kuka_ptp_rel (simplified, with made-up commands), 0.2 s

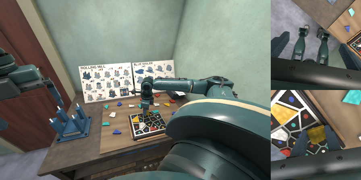R joints 42 79 -52 117 78 -85 -1, 362 -374 77, 0 0 -100, 60 -80 0, 37. L joints 112 21 -85 94 -68 101 -104, 415 44 336, 0 0 -100, 0 -100 0, 110. Torso joints 408. Base. Head -41 35. Camera 96 -58 533, 62 -54 -57, -66 -75 0

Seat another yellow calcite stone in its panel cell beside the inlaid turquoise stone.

R: PTP_REL {A1 -1.33, A2 3.95, A3 -0.10, A4 1.18, A5 1.47, A6 2.69, A7 -17.03}
R: GRIP(27.0)
L: PTP_REL {A1 -0.02, A2 0.01, A3 -0.01, A4 -0.05, A5 -0.01, A6 0.00, A7 -0.06}
